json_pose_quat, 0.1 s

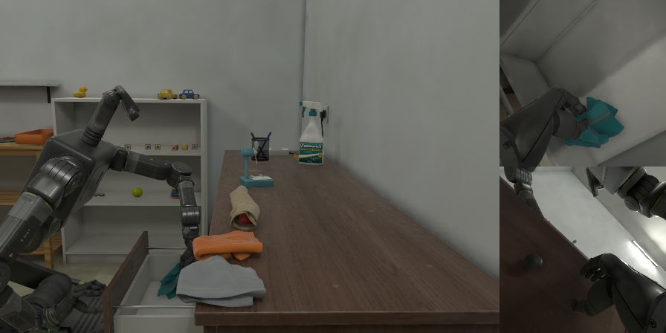R 266 -240 441, 99 -3 -14, 14 14 98, 50, tips 15 15 124, 21 79 125, 4 80 125, -13 79 122, -27 82 109. L 492 2 420, -59 2 -81, -80 3 59, 0, tips 15 -42 122, 21 -56 125, 4 -56 125, -13 -52 121, -28 -53 110. Base. Camera 662 -1463 1108, 6 98 -18, 100 -6 1
{"right": {"position": [0.266, -0.240, 0.441], "rotation": [0.501, 0.502, 0.562, 0.424], "gripper": 0.050, "thumb": [0.015, 0.015, 0.124], "index": [0.021, 0.079, 0.125], "middle": [0.004, 0.080, 0.125], "ring": [-0.013, 0.079, 0.122], "little": [-0.027, 0.082, 0.109]}, "left": {"position": [0.492, 0.002, 0.420], "rotation": [0.218, 0.661, -0.682, -0.223], "gripper": 0.000, "thumb": [0.015, -0.042, 0.122], "index": [0.021, -0.056, 0.125], "middle": [0.004, -0.056, 0.125], "ring": [-0.013, -0.052, 0.121], "little": [-0.028, -0.053, 0.110]}, "base": [0.000, 0.000, 0.000]}

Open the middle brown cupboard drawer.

{"right": {"position": [0.266, -0.240, 0.442], "rotation": [0.502, 0.502, 0.563, 0.424], "thumb": [0.014, 0.014, 0.124], "middle": [0.004, 0.079, 0.125], "ring": [-0.013, 0.080, 0.122]}, "left": {"position": [0.506, 0.001, 0.414], "rotation": [0.207, 0.665, -0.686, -0.212], "thumb": [0.017, -0.056, 0.116], "index": [0.020, -0.047, 0.121], "middle": [0.004, -0.052, 0.123]}}
